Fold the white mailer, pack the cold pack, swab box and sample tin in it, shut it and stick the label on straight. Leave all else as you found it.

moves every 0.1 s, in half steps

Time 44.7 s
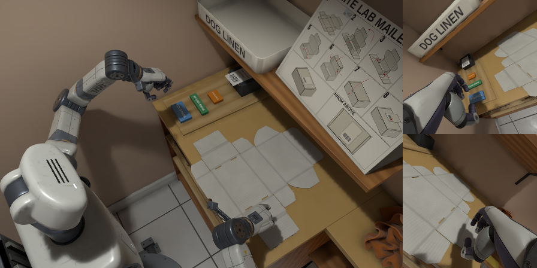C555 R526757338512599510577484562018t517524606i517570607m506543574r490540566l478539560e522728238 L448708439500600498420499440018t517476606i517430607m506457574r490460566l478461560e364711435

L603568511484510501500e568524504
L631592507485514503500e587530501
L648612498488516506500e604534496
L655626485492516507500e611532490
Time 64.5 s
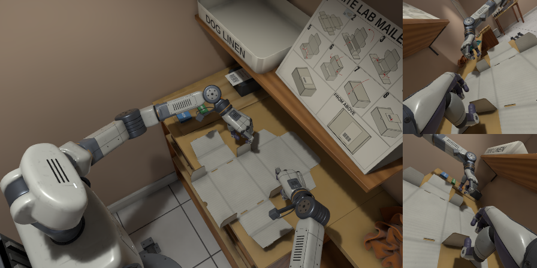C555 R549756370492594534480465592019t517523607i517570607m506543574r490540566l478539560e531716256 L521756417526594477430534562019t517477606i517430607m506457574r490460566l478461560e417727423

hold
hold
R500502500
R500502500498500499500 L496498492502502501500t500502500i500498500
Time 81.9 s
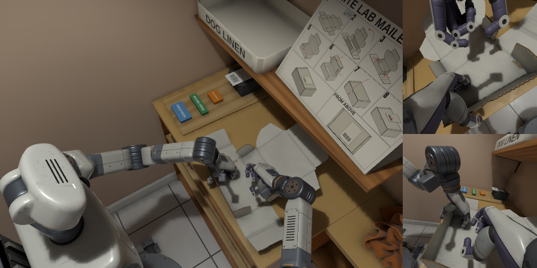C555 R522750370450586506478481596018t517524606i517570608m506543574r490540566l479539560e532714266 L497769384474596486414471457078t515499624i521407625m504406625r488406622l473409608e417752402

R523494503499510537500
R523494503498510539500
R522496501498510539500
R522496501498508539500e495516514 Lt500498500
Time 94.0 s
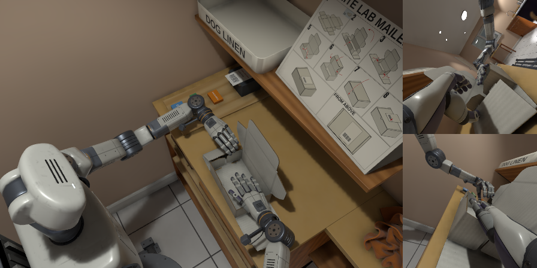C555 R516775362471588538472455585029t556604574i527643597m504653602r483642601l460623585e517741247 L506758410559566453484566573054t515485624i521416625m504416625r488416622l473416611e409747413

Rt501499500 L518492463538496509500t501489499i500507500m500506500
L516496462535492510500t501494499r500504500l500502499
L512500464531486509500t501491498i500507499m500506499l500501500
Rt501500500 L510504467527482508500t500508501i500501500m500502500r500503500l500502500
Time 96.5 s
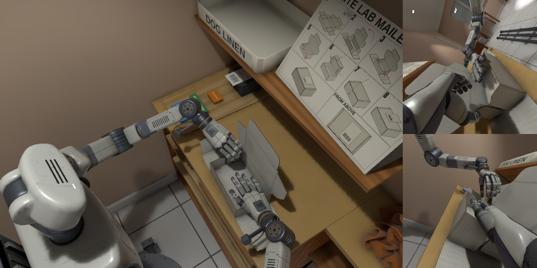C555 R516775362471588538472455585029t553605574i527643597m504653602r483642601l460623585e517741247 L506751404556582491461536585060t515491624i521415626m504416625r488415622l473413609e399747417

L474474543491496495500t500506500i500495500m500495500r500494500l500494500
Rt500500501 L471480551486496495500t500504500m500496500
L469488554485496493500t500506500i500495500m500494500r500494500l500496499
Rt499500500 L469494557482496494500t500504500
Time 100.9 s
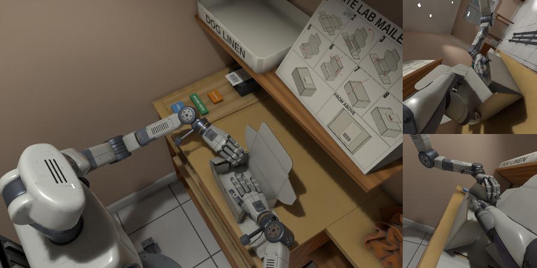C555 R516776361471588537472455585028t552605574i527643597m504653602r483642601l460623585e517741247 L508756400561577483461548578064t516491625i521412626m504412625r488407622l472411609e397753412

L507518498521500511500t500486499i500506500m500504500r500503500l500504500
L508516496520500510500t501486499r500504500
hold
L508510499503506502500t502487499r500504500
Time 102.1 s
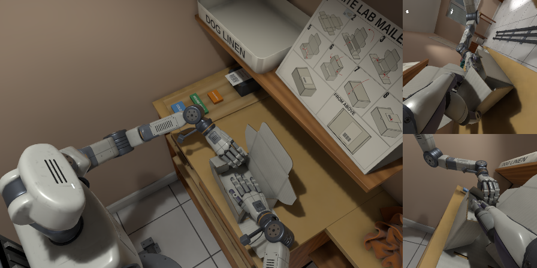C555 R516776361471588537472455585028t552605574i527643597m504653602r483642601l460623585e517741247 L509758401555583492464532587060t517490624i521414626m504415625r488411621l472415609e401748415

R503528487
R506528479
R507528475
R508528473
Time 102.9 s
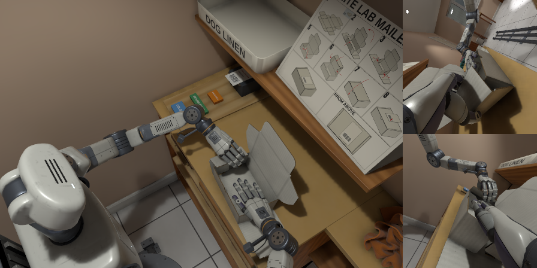C555 R518775356472588538471455585028t550605574i527643597m504653602r483642601l460623585e516740241 L509759401555583492464532587060t517490624i520415625m504415625r488412621l472415609e401748415

hold
Rr500499500
Rr500503496 Lt501488499i500503500
R497530498 L506504502488502496500t500495500i500501500r500501500
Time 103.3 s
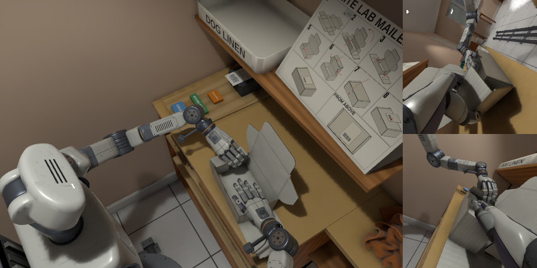C555 R518775355472588538471455584028t550605574i527643597m504653602r483641603l460623585e516740241 L509759401555583491464533587060t517490624i521415625m504415625r488412621l472415609e401748415

R492530497 L507500508476504492500t500499500i499500500m500501500r500501500
R491530495 L507500510473504489500t500499500i500501500r500501500
R489530494 L507500508475504490500i500501500r500501500
L504502505476502492500r500501500
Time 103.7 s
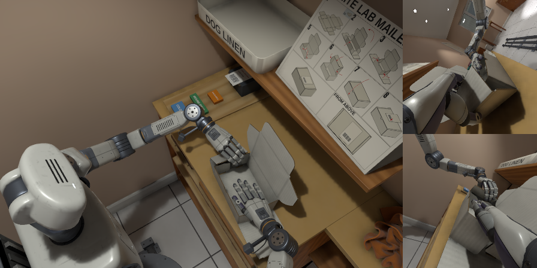C555 R518775355471588537472455585028t550606574i527643597m504653602r483642601l460623585e516740241 L510757401560577477468549581063t517493624i520415625m504416625r488412621l472415609e401750413

R490530497 L502502504476500492500t498499500i501500500m500502500l500501500
L505500494491500495500t499493500i501503500m500501500l500504500
L513500480508500503500t500487500i500506500m500502500
L516500469521500509500t501481499i500508500m500503499r500502500
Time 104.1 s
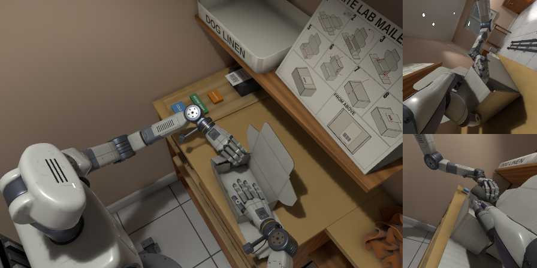C555 R517775355471588537472455585028t550606574i527643597m504653602r483642601l460623585e516740241 L510757400560576475469551580062t515495624i521417625m504418625r488412621l472416609e401752411

L518504466524500511500t502480499i500506500
L516508469523500510500t503481499i500504500
L513514477521502509500
L509514485514502505500t504481499
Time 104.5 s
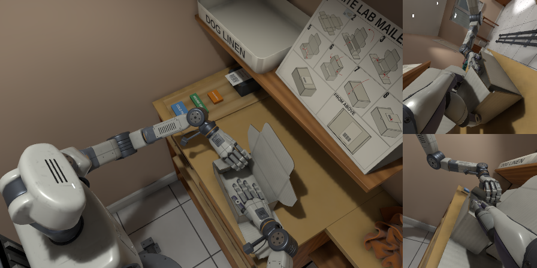C555 R517775355471588537472455585028t550606574i527643597m504653602r483642601l460623585e516740241 L512757396556582488466535587061t514495624i521418625m504420624r488412621l472416609e404749413

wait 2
Lt505481499i499504500
hold
L504510498496500499500t504487500i500502500l500502500
R490530497 L503508502487500497500t501497500i501501500r500501500l500501500
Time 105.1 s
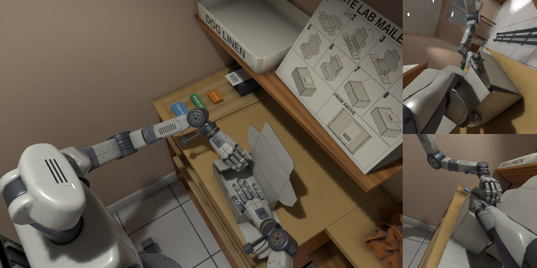C555 R517775355471588537472455585028t550606574i527643597m504653602r483642601l460623585e516740241 L512758395555583490466534587062t514495624i520418625m504420624r488412621l472416608e404748414

R486530495e489510491 L504504508479500494500t500501500i501499500m500499500r500499500l500499500
R484530495r500499500e490510490 L505500514476500492500
R482530494r499503496e489510489 L503498515476500492500t501493501i500502501m500500501r500501500l501503501
R482530494 L499498514475500491500t502486500i500506500m500502500
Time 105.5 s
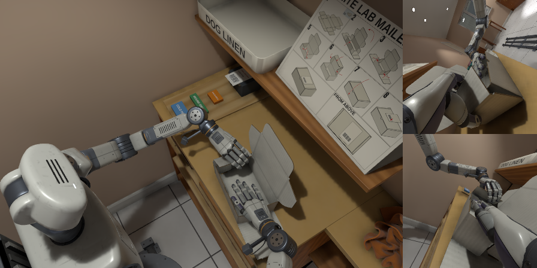C555 R516775354470588537472455585028t550606574i527643597m504653602r483641603l460623585e516739240 L513757397559577478468548582064t514498624i521417625m504419625r488411621l472416609e403751412

R482530494 L499500512475500491500t502480500i500508500m500503500r500502500
L497500510473500489500t502479500m500503500r500502500l500501500
R487532497r500503496 L498500509475500491500r500503500
L497502510475500490500t503480500i500504500l501502500
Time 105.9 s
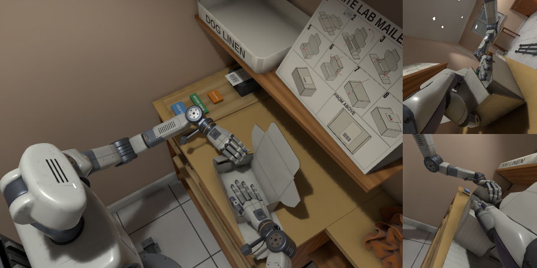C555 R515775354469588537472455585028t550606574i527643597m504653602r482642601l460623585e516739239 L512756399564569466471563572061t513497624i521420625m504423625r488412621l472416609e403754409

L500504507479502491500
L502504497491502495500t504479500
L508502483506502502500
L510504475515500507500
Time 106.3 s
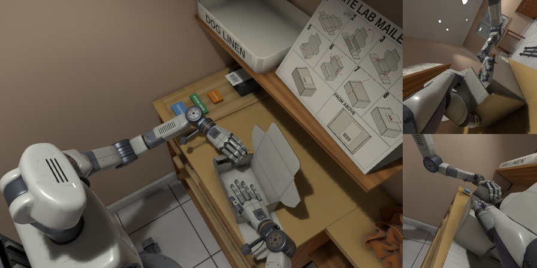C555 R515775354469588537472455585028t550606574i527643597m504653602r483642601l460623585e516739239 L512756399565567465472565571062t513498624i521420625m504423625r488412621l472416609e403755408

L511506473520500507500
L510510477523502510500t506479500
L507512480521502509500e502484517
L505512486514502505500
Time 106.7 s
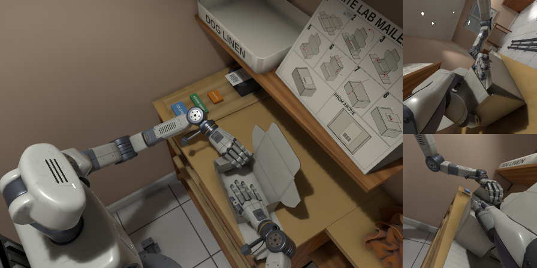C555 R515775354469588537472455585028t550606574i527643597m504653602r483642601l460623585e516739239 L513757397561576476468551580061t512498624i521420625m504423625r488412621l472416609e403752411

hold
hold
L504506508493506500500t507481500i499504500
L500502523487508497500t503492501i500502500r500501500l500501500
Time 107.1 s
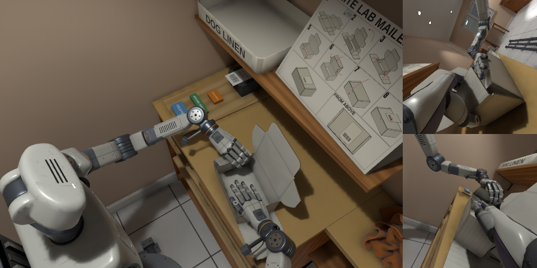C555 R515775354469588537472455585028t550606574i527643597m504653602r483642601l460623585e516739239 L513757398560576475470551580061t514497624i521420625m504423625r488412621l472416609e404751412

L489490547480504493500t499501500i500499500r500499500l500499500
L477476566480498493500m500499500
Rt501499501 L474454561494488498500t498503500i500497500m500497500r500496500l500496500
L481440538510478507500t499501500i500499500m500498500r500499500l500499500
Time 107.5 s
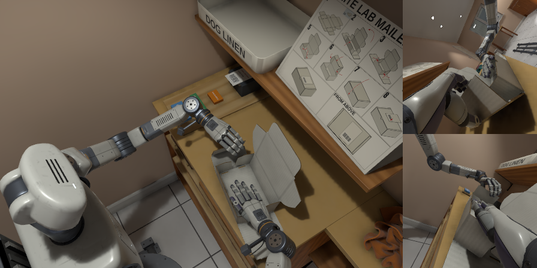C555 R515775354470588537472455585028t549606574i527643597m504653602r483642601l460623585e516739239 L509751408563572471468558575065t512499624i521418625m504421625r488410621l472413609e402750413

L493434512521474511500t500505500i500490500m500489500r500494500l500492499
L500436497526472515500t502505500i500489500m500487500l501494499
L503446487524472518500t502503500i500489500m500487500l501494498
L501454483518472519500t502498500i500495500l501496498
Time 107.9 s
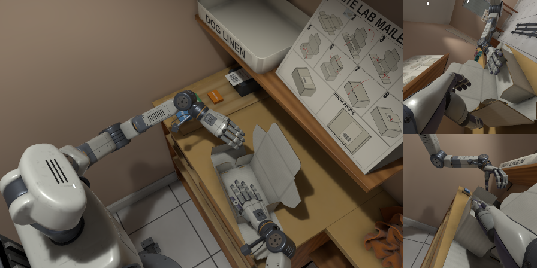C555 R515775354470588537472455585028t549606574i527643597m504653602r483642601l460623585e516739239 L508739408558581495449542575082t514504624i521406625m504407625r488405621l472407607e397743420

L499472479510470520500l500497499
L497484475504468521500l500500501
L496498472500468523500l500500501
L498502470497468523500
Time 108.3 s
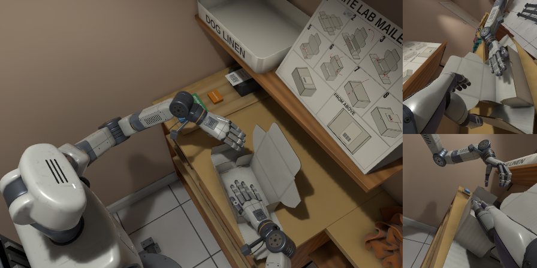C555 R515775354470588537472455585028t549606574i527643597m504653602r483642601l460623585e516739239 L506736403546589508429531564081t514501624i521406625m504406625r488405621l472404607e398739423

L498504470497468523500
Rt502500500 L498506470497468523500
L496506472497468523500
L498506473496468522500l500498499
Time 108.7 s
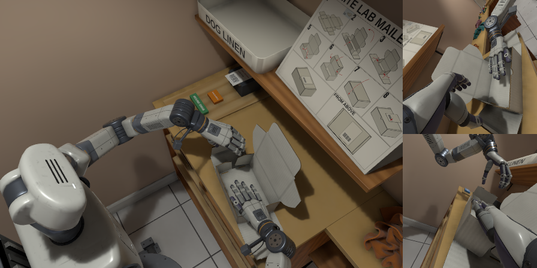C555 R515775354470588537472455585027t549606574i527643597m504653602r483642601l460623585e516739239 L505737398529594515414520546081t514501624i521406625m504406625r488405621l473406607e402737423

Rt503499500 L498506473497468523500
L498506473497468523500
Rt503498500 L498506473497468523500
Rt505498501 L498508473496466522500
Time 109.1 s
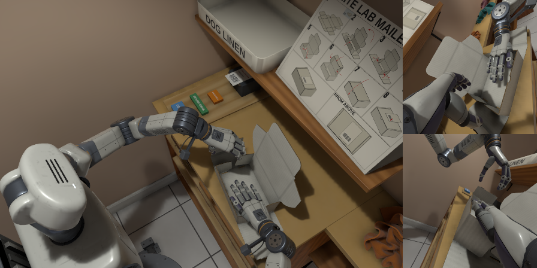C555 R515775354470588537473455585028t550606574i527643597m504653602r483642601l460623585e516739239 L503738392511598517404507526081t514501624i521406625m504406625r488405621l473406607e410735421

L500516474494468521500
Rt503498501 L500522474493466520500
Rt502498501 L501532476490466520500
L501538476489466517500
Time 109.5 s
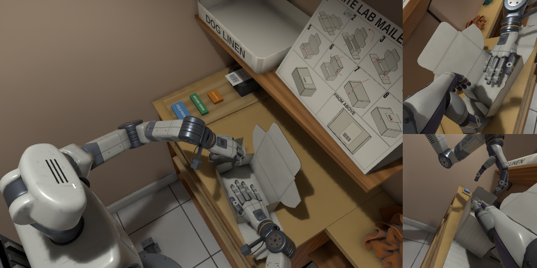C555 R515775354470588537473455585028t550605574i527643597m504653602r483642601l460623585e516739239 L502743387495599512400495503081t514501624i521406625m504406625r488405621l473406607e418736417

Rt501500501 L501546478486466515500
L502548481487466513500
Rt501500500 L502552481485466513500
L505556481486466515500t501499500i500501500r500501500l499499500
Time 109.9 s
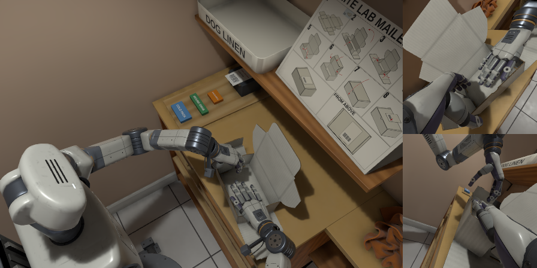C555 R515775354470588537473455585027t548607574i527643597m504653602r483642601l460623585e516739239 L502752382485599500403485481081t515501624i521406625m504406625r488405621l473406607e421740412

Rt506497501 L508570486487470520500
Rt505497501 L513580493489476524500t500498500m500501500
L514582501491484521500t500499500
L515572504493492515500
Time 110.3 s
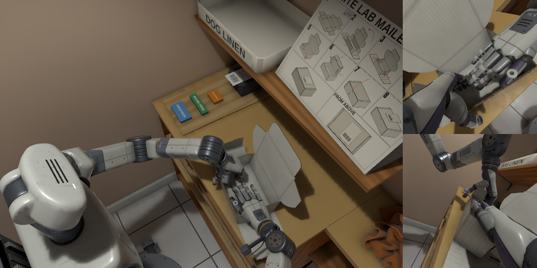C555 R515775354470588537473455585028t550605574i527643597m504653602r483642601l460623585e516739239 L503766381472596490410470469078t515499624i521406625m504406625r488406621l472405607e423744406

Rt503499501 L512552504e499506494
L508534503
Rt501500500
L502522501500500503500
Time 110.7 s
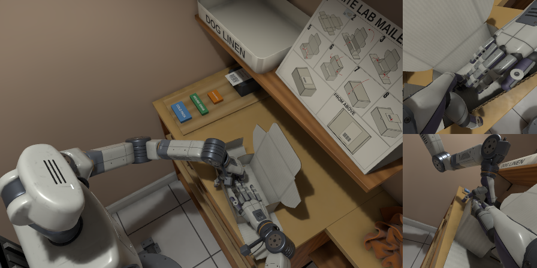C555 R515775353470588537473455585027t549606574i527643597m504653602r483642601l460623585e516739239 L504769381472596490410471469077t515501624i520410625m504408625r488406621l472405607e423745406

Li501496500
Rr500499500 Li501495500m500497501
Rt503499501r500503496 Li501494500
R499514502502502507500 Li501493500
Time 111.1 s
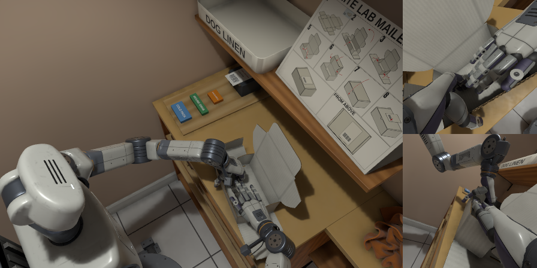C555 R515775353469588537473455585027t548606574i527643597m504653602r483641603l460623585e516739239 L504769381473596490410471468077t515501624i520411626m504408625r488406621l472405607e423745406

R506482505501504516500t504498501 Lt500497501m500496501
R520458507498508526500t505497501 Li502492499
R527450511494512534500t505498500 L499520502t501497501i502491499m500495500
R531460509492512537500 Lt501496501i502490498
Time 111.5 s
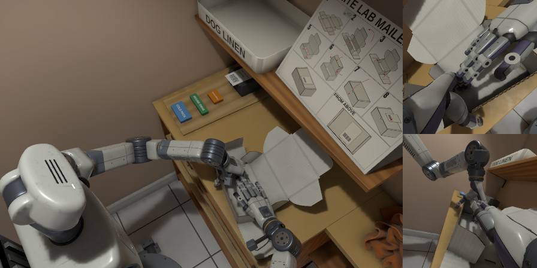C555 R517767354457583536485454588030t555604575i527643597m504653602r483642601l460623585e517738240 L504769381473596490410471468077t515501624i521410626m504408625r488406621l472405607e423745406

R531470509491510538500 Li502489499
R533472510491508538500 Li502489498m500495500
R531472512491508538500 Lm500495501
R533472513492506540500t500501500 Li502488498
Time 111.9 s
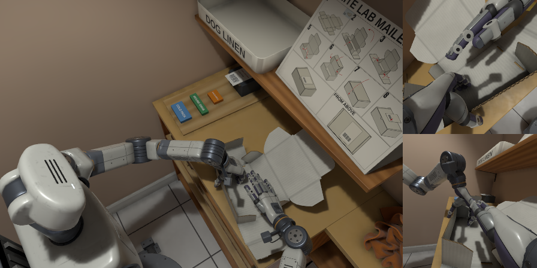C555 R522761356439572534501458591030t556603575i527643597m504653602r483642601l460623585e519738244 L504769381473596490410471468077t515500625i521409625m504407625r488406621l472405607e423745406

R535474514492504540500e514492531
R536476515492504540500e514492534 Lm499494500
R536476515490504540500 Lm499495500
R529482512491502531500 Lt500499500i500497500m500497500r500504500l500503501
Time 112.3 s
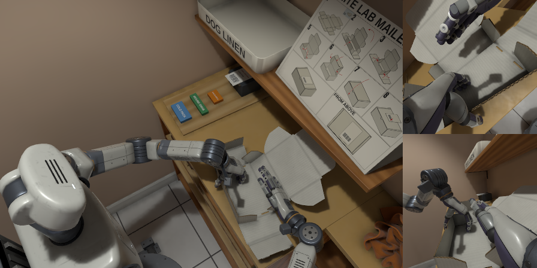C555 R527755358423555532514465593030t556604574i527643597m504653602r483642601l460623585e521736250 L504769381473596490409472468079t515499625i522404625m504406625r488406621l472405607e423745406

R517490508497500518500 Lt500496500i499504501m500501500r500506500l501505502
L499522502498500509500t500491500i499507501m500503500
Lt500489501i499508501m500504500
Lt500494501i500506501m500502500
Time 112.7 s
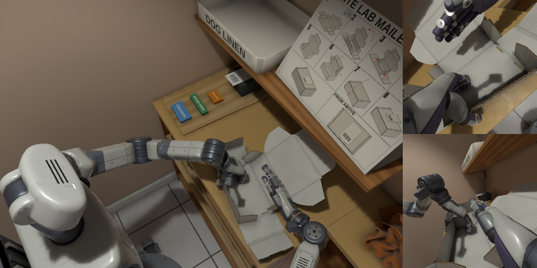C555 R528753359421552532515466593030t556604574i527643597m504653602r483642601l460623585e522736253 L505769381474596490409472468070t515493625i521406625m504409625r488411621l473410609e423745406

Lt500497500i500507500m500503500r500503500l500503500
Lt500499500i500506500m500501500
R502504501 Lt500501500i500505501
R502506501 Lt500501500
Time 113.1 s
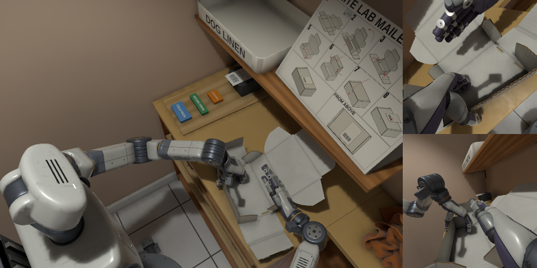C555 R528754359421552532515466593030t556604574i527643597m504653602r483642601l460623585e522736253 L505769381474596490410472468072t515495625i521406625m504411625r488414621l473413609e423745406

L493520502t500501500i500504501
Lt500501500m500499500
hold
hold
R514502508496500515500 Li500503500
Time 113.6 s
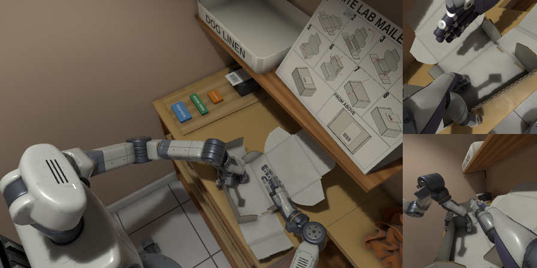C555 R528754359421552532515466593030t556604574i527643597m504653602r483642601l460623585e521737253 L505769381474596490409472468074t515497625i521406625m504410625r488414621l473413609e423745406

R521506511492502527500 Lt501500500
R513520510493500522500
R494532501
R479532494503498490500 Lt499499500
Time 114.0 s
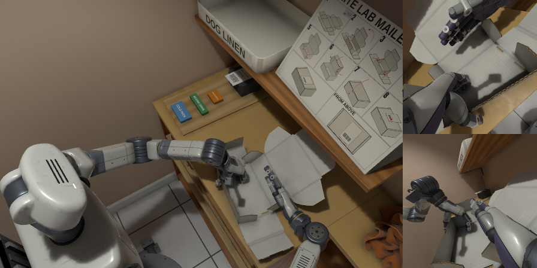C555 R529757359415543530519471594030t556604574i527643597m504653602r483642601l460623585e521738257 L505769381474596490410472468076t516499624i522406624m504410625r488414621l473413609e423745406

R473526489507498475500
R471524488507496465500
R471526488508496463500
R473528489508496463500
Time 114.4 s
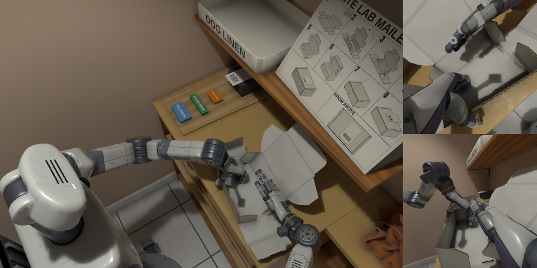C555 R524761357427561531509463592030t556604574i527643597m504653602r483642601l460623585e520739251 L505769381474596490410472468076t515499624i522406624m504410625r488414621l473413609e423745406

R475530490510496465500e493498467
R476532492508498466500
R479534491507498465500
R479536491507498465500
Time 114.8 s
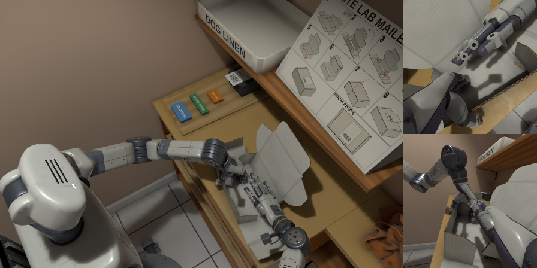C555 R520767355443575534497457590030t556604574i527643597m504653602r483642601l460623585e518738245 L505769381474596490410472468076t515499624i522406624m504410625r488414621l473413609e423745406

R482538491507498465500
R485540493507500465500
R488544496507500465500
R494548501510500467500
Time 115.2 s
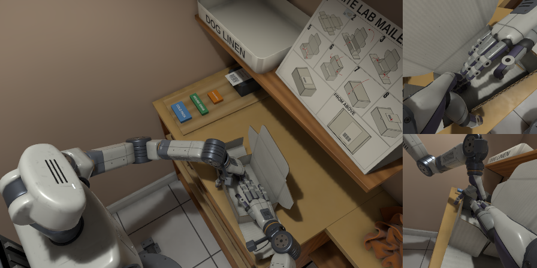C555 R518773354464585538485455588030t556604574i527643597m504653602r483642601l460623585e516739240 L505769381474596490410472468077t515499624i522405624m504410625r488414621l473413609e423745406

R501550506509500472500
R505540506506500482500
Lt500501500i499502501m500497500r500496501l500498500
R497532500 Lr500492500l500494499
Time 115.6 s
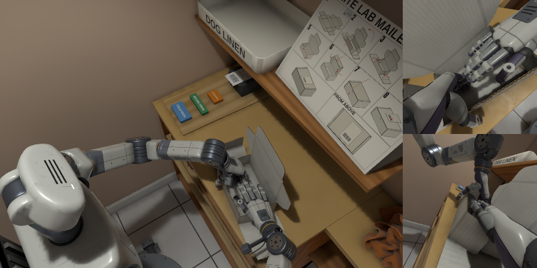C555 R520775355474588541480454586029t555604574i527643597m504653602r483642601l460623585e515740239 L505769381474596490410472468077t515499624i521405624m504409625r488412622l473411609e423745406

Li499502502m500497500r500493500
Ll500497499
L493498502500504503500t500503500i499501501m500496500r500497500l500496498
L484458501506510492500m500497500
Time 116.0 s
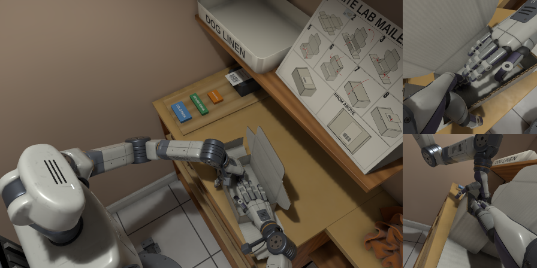C555 R520775355474588540480454587029t555604574i527643597m504653602r483642601l460623585e516739239 L504769381474596491409473469081t515501624i521405626m504405625r488405622l473407608e422745406

L484422505511518483500t500503500i500500501r500497500l499495498
L490408510511526479500i500498500m500499500l499495498
L497424518513532483500t500501500m500499500r500498500
L503440522513534487500i500499499
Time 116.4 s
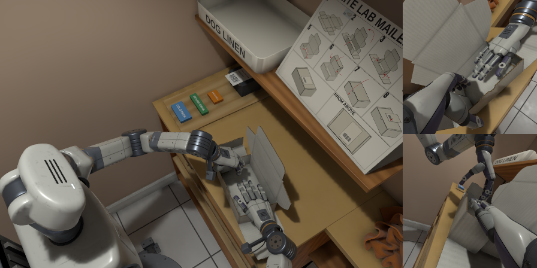C555 R520775355474588540480454587029t555604574i527643597m504653602r483642601l460623585e516739239 L502753383487599503402487484085t515503624i521404626m504404625r488403622l472403606e420741412

Rt501499501 L506450525514536488500t500501500i500499499m500499500r500499500l500499499
L506456525513536487500m500499500
L506464525511536486500i500499500m500499500r500499500l500498499
L506468528509534482500
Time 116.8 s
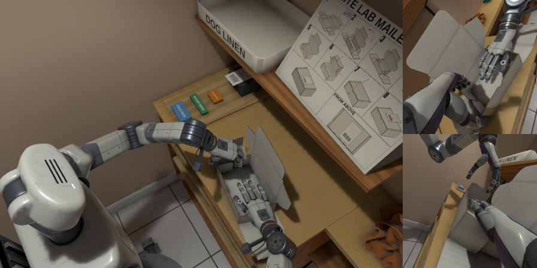C555 R520775355475588540480454587030t555604575i527643597m504653602r483642601l460623585e516739239 L503744388498599513400497507087t515504624i521402625m504403625r488402622l473404606e417737417

L508474529507534480500t500501500i500499500m500499500
L508480529506534479500
L508486529506534479500
Rt501500500 L508492529504532478500
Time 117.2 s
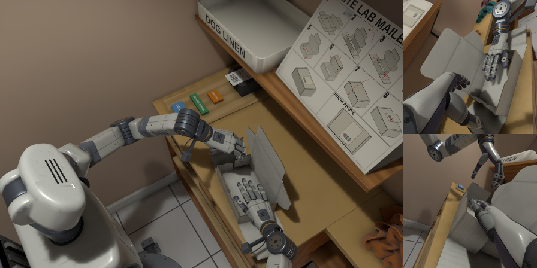C555 R520775355474588540480454587030t556604575i527643597m504653602r483642601l460623585e516739239 L504740393515597516405510530089t515505624i521402625m504402625r488401622l472402606e410736421

L508496529503532477500m500499500r500499500
L510498530500532477500
Rt501499500 L511496529500532477500
L510496530501532476500
